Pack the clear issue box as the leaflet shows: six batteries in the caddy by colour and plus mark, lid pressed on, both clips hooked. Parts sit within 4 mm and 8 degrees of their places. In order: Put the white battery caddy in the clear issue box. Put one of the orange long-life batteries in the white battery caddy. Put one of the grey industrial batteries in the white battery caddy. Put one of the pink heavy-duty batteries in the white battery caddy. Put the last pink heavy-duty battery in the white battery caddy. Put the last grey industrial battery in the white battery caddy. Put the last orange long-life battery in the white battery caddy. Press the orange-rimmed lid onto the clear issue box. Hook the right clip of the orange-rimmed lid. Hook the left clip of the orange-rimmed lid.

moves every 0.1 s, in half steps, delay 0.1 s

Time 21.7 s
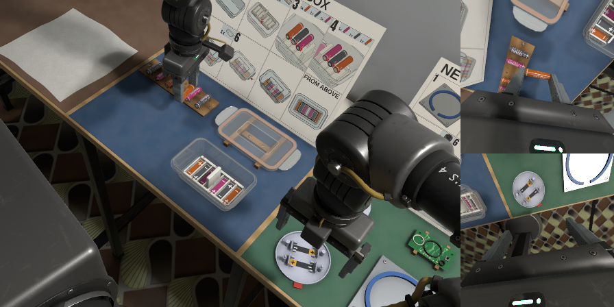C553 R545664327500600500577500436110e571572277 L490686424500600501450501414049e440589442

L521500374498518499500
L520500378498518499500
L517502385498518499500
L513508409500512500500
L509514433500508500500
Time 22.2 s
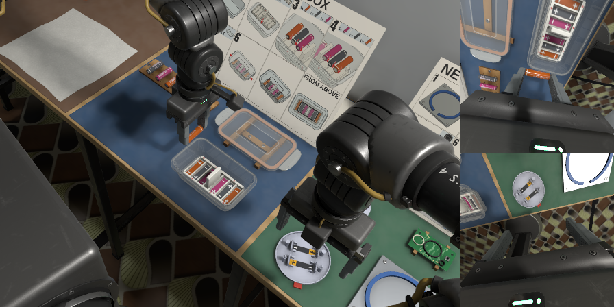C553 R545664327500600500577500436110e571572277 L496687396500600500438500422049e456591432

L506516464500504500500
L503516484
hold
L500504500
L500500500
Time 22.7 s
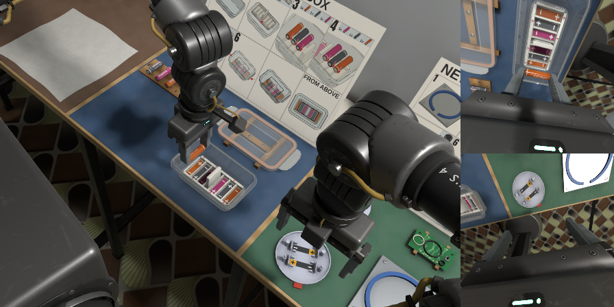C553 R545664327500600500577500436110e571572277 L497690391500600500436500423049e459593429

hold
hold
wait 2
L500508500501500498500
L500520500504498495500
L500532500509498493500
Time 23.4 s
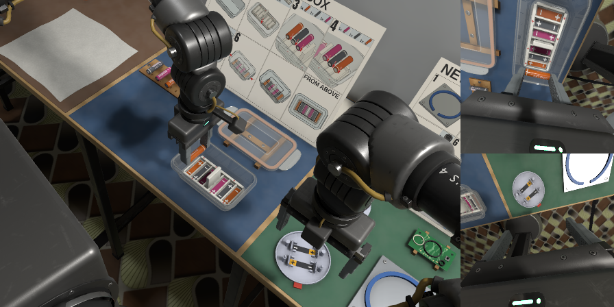C553 R545664327500600500577500436110e571572277 L497692391501600501437502423049e460594429

L500538500510500491500
L498536499509500493500
L498530499506500494500
L499520497
L499512497
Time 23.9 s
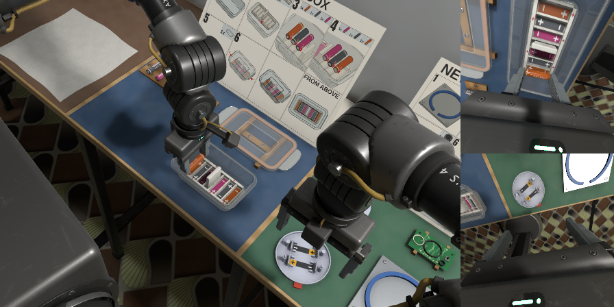C553 R545664327500600500577500436110e571572277 L496700391506599508437510423049e462600428

L500508500497500503500
L499508502491500507500
L499508502488500509500
L499508502488500509500
hold
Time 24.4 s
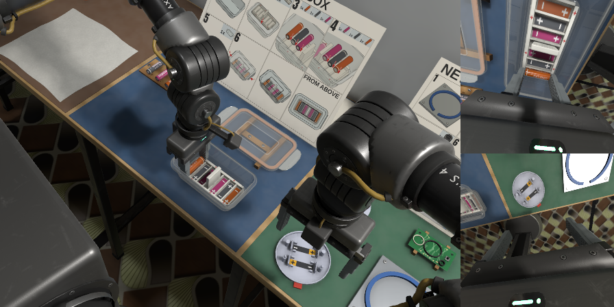C553 R545664327500600500577500436110e571572277 L496702391501600501437502422049e461602429

L500500500497500503500
hold
hold
hold
L500500500500500500510
L500500500500500500503
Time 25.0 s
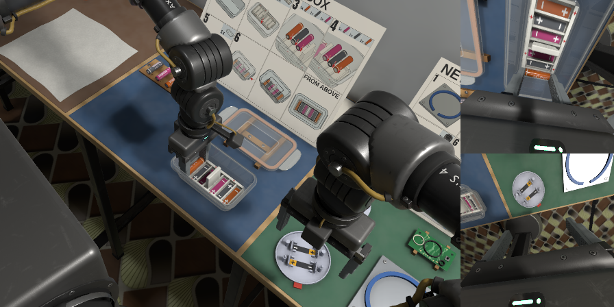C553 R545664327500600500577500436110e571572277 L496702391500600500437500422049e460603429

L500494500
L498480499e501478496
L499458502
L499436502
L501432515
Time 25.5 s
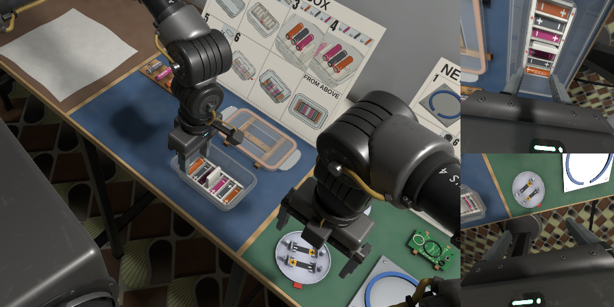C553 R546664327500600500577500436110e571572277 L497697391500600500437500422052e460596430

L501448539
L504472572
L508490603
L510498620
L510500629
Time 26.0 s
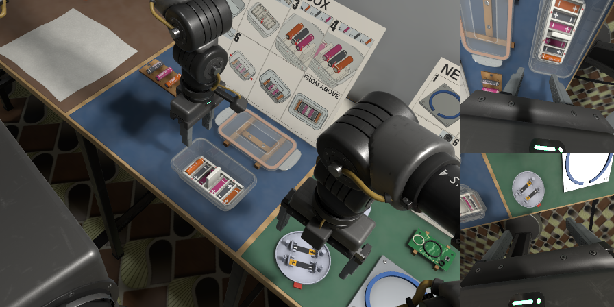C553 R545664327500600500577500436110e571572277 L497687406500600500437500422052e450591436

L508504626
L508510622
L506524602
L506536574
L504538544
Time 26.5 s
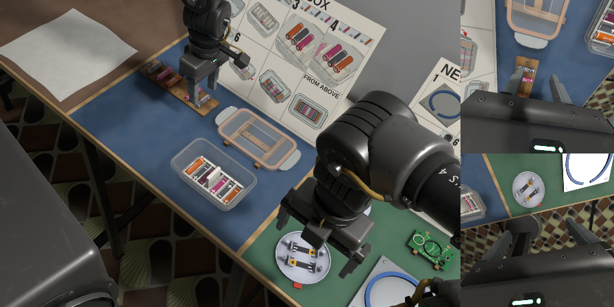C553 R545664327500600500577500436110e571572277 L499691435500600499437499422052e445594440

L502530520
L500518506
hold
hold
hold
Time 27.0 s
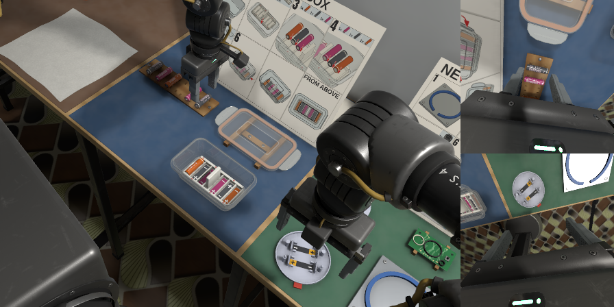C553 R545664327500600500577500436110e571572277 L499696439500600500437500422052e445597440

hold
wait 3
L500506500500500500508
L500516500
L501526498
L501528498
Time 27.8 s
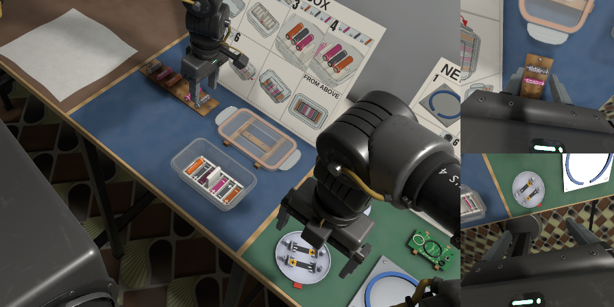C553 R545664327500600500577500436110e571572277 L499698439500600500437500422059e446599440

L500522500
L498516499
hold
hold
hold
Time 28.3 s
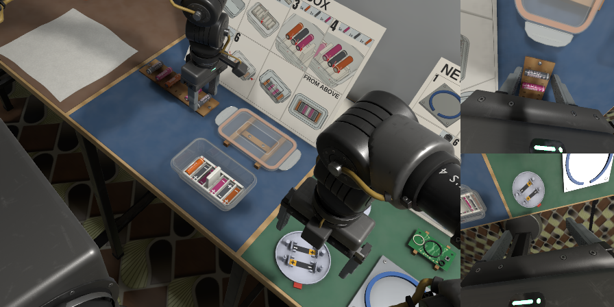C553 R545664327500600500577500436110e571572277 L499702439500600500437500422060e446601440

L500498500500500500460
L500500500500500500460
L500500500500500500460
L500500500500500500460
L500498500500500500490
L500488500500500500490
